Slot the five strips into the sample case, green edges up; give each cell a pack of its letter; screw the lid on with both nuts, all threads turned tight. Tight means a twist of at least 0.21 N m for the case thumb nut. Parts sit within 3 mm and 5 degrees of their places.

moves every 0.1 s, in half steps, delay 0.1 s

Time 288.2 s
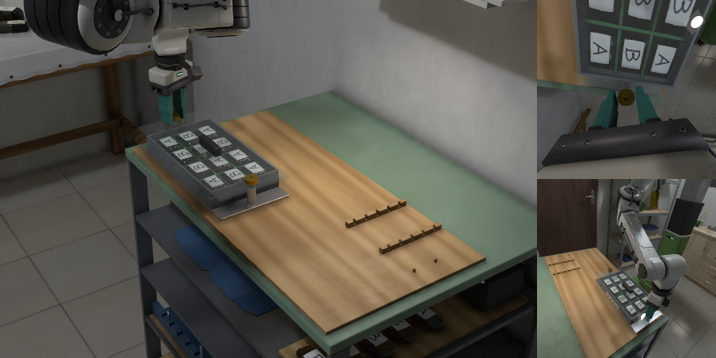C532 R447706647500600500447500415033e478616576

R500498500500388500500
R500500500500386500500
R500500500500386500500
R500500500500388500500
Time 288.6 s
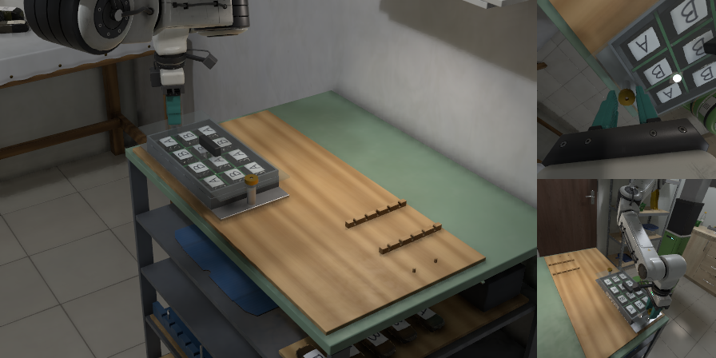C532 R447706647500600500526500404033e478616577

R500498500502388499500
R500498500502388499500
R500498500500386500500
R500500500500386500500
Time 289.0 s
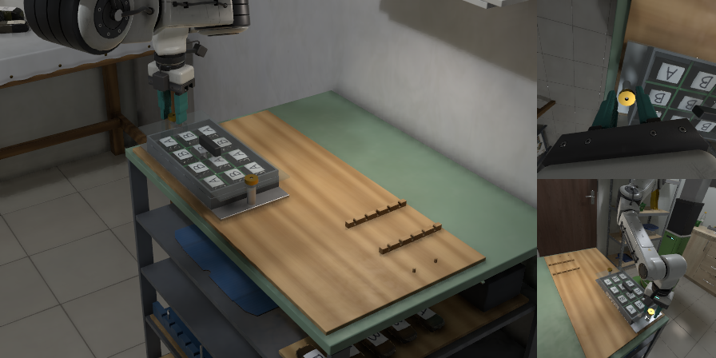C532 R447706647500600500588500453033e478616577

R500500500500388500500
R500500500500388500500
R500498500500388500500
R499498498500388500500
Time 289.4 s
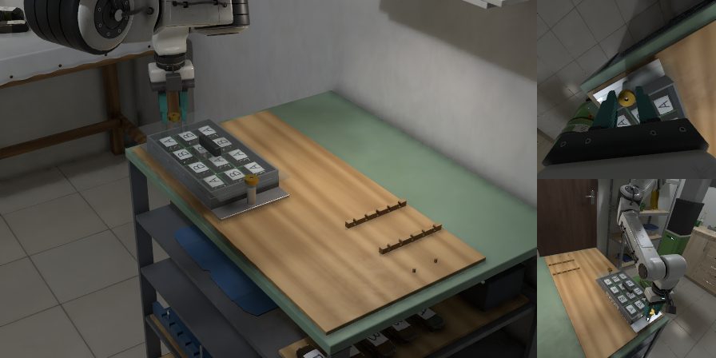C532 R447706647500600500594500533033e478615577

R499500498500386500500
R500500500500386500500
R500500500500388500500
R500498500500388500500
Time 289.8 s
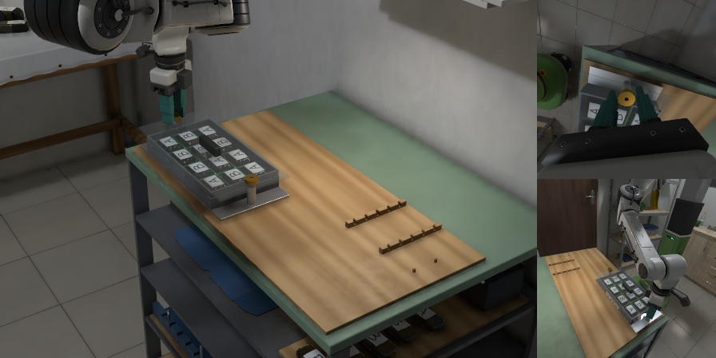C532 R447706647500600500540500592033e478615577

R500500500500388500500
R500500500500388500500
R500500500500386500500
R500498500500386500500
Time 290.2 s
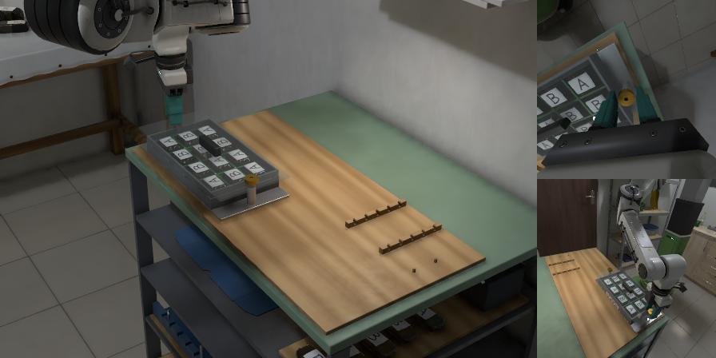C532 R447706647500600500461500592033e478615577

R500498500500388500500
R499500498500392500500
R499500498500414500500
R500500500500442500500
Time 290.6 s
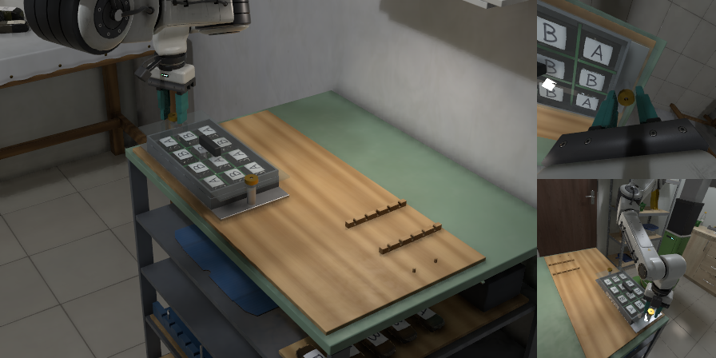C532 R447706647500600500407500537033e478615577

R500498500500470500500
hold
hold
R500500500500502500488
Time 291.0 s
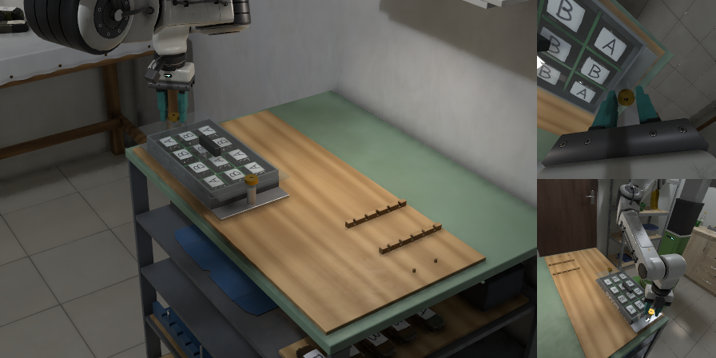C532 R447706647500600500402500518033e478615577

hold
R500500500
hold
hold
